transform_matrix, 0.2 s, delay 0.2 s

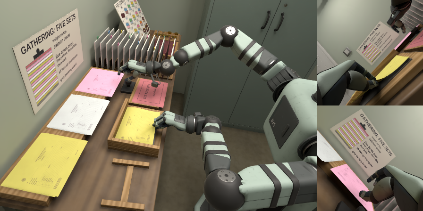R 733 -219 84, 64 0 -76, 76 1 64, 16, tips 13 19 105, 13 59 105, 5 36 63, -8 34 56. L 545 8 43, 70 -1 -71, -71 -5 -70, 0, tips 12 -31 106, 14 -42 105, 5 -36 59, -8 -34 53. Base. Camera 513 591 610, 4 -78 -63, -98 -14 11
right matrix: -0.008 0.765 0.644 0.733 1.000 0.008 0.002 -0.219 -0.004 0.644 -0.765 0.084; gripper: 0.016; thumb: 0.013 0.019 0.105; index: 0.013 0.059 0.105; middle: 0.005 0.036 0.063; ring: -0.008 0.034 0.056
left matrix: 0.028 -0.711 0.703 0.545 -0.999 -0.050 -0.011 0.008 0.043 -0.702 -0.711 0.043; gripper: 0.000; thumb: 0.012 -0.031 0.106; index: 0.014 -0.042 0.105; middle: 0.005 -0.036 0.059; ring: -0.008 -0.034 0.053
base: 0.000 0.000 0.000

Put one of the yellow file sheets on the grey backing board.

right matrix: -0.008 0.765 0.644 0.733 1.000 0.009 0.002 -0.219 -0.004 0.644 -0.765 0.084; thumb: 0.012 0.019 0.105; middle: 0.005 0.037 0.062
left matrix: 0.005 -0.783 0.623 0.537 -1.000 -0.007 -0.001 0.010 0.005 -0.623 -0.783 0.046; gripper: 0.008; thumb: 0.013 -0.025 0.104; index: 0.013 -0.054 0.105; middle: 0.005 -0.037 0.063; ring: -0.009 -0.034 0.055
